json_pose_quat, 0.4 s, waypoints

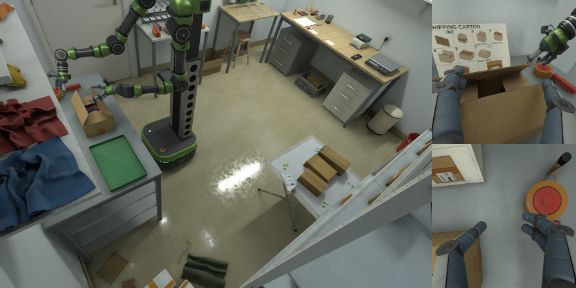R 739 -180 134, 38 0 -93, 0 -100 0, 60, tips 0 -39 146, 12 39 147, -12 37 147. L 586 32 222, 92 -30 -26, -33 -94 -7, 126, tips 0 76 145, 12 -74 147, -12 -74 147. Base. Camera 788 1367 1333, -47 -43 -77, -80 58 16
{"right": {"position": [0.739, -0.180, 0.134], "rotation": [0.000, 0.981, -0.002, 0.192], "gripper": 0.060, "thumb": [0.000, -0.039, 0.146], "index": [0.012, 0.039, 0.147], "middle": [-0.012, 0.037, 0.147]}, "left": {"position": [0.586, 0.032, 0.222], "rotation": [0.075, 0.778, -0.155, 0.605], "gripper": 0.126, "thumb": [0.000, 0.076, 0.145], "index": [0.012, -0.074, 0.147], "middle": [-0.012, -0.074, 0.147]}, "base": [0.000, 0.000, 0.000]}

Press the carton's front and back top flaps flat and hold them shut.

{"right": {"position": [0.704, -0.253, 0.117], "rotation": [0.000, 0.961, -0.001, 0.278], "gripper": 0.048, "thumb": [0.000, -0.030, 0.145], "index": [0.012, 0.031, 0.146], "middle": [-0.012, 0.030, 0.146]}, "left": {"position": [0.610, 0.019, 0.225], "rotation": [0.188, 0.725, -0.293, 0.594]}}
